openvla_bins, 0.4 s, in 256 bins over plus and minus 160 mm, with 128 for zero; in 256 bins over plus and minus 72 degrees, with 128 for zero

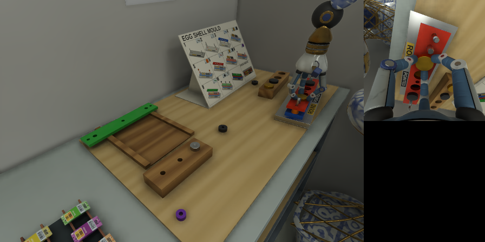R 424 -92 718, 4 83 55, -63 -40 66, 33, tips 0 -24 146, 22 12 146, -21 12 146. Base. Camera 425, -5 -83 -55

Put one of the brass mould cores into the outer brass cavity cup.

128 129 128 128 128 128 69 128 117 131 140 136 133 116 135 133 128 128 128
